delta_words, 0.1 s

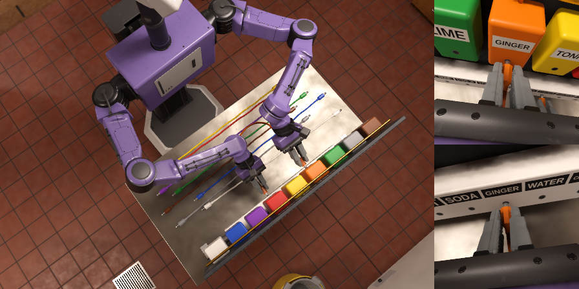R 162 1234 100, 50 58 -65, -79 0 -61, 15. L 271 1069 178, 49 58 -65, -80 0 -60, 16. Base. Camera 1345, -1 98 21, 100 1 0

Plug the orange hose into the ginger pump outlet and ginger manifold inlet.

R right 5 near 7 ccw 1 close 15 L right 5 near 6 tipaway 0 close 16 B500500500
